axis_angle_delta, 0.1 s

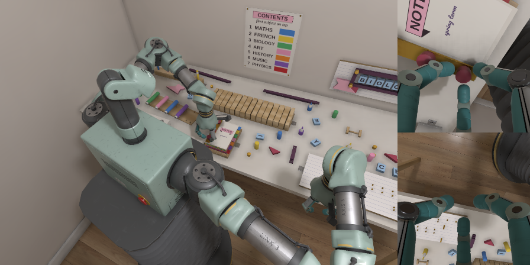R 236 -488 214, -1 0 -100, 11 99 0, 30, tips 0 -23 146, 20 12 147, -20 11 146. L 366 25 75, 0 0 -100, -46 -89 0, 29, tips 0 22 146, 20 -11 147, -19 -11 147. Base. Camera -193 -453 996, 46 44 -77, 59 -80 -10

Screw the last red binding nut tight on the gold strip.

right position: 0.0 0.0 0.0; thumb: 0.0 0.0 0.0; index: 0.0 0.0 0.0; middle: 0.0 0.0 0.0
left position: 0.0 0.0 0.0; rotation: 0.00 0.00 1.00 38.8; gripper: 2.9; thumb: 0.0 0.0 0.0; index: 0.0 0.0 0.0; middle: 0.0 0.0 0.0
base: 0.0 0.0 0.0
